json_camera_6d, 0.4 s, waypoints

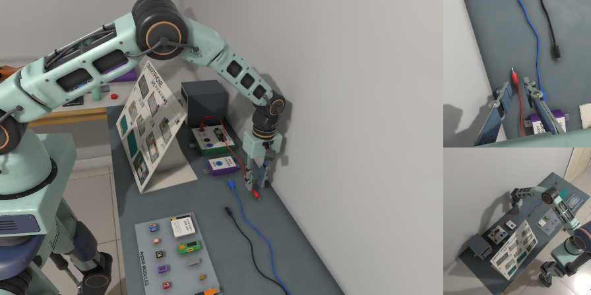R 107 108 953, -6 81 58, -92 18 -35, 30. Base. Camera 702, 8 -80 -60
{"arm": {"position": [0.107, 0.108, 0.953], "rotation": [0.390, 0.552, -0.737, -0.919, 0.182, -0.350], "gripper": 0.030}, "base": [0.000, 0.000, 0.000]}

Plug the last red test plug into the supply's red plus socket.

{"arm": {"position": [0.108, 0.135, 0.974], "rotation": [0.382, 0.553, -0.740, -0.922, 0.176, -0.344], "gripper": 0.021}, "base": [0.000, 0.000, 0.000]}
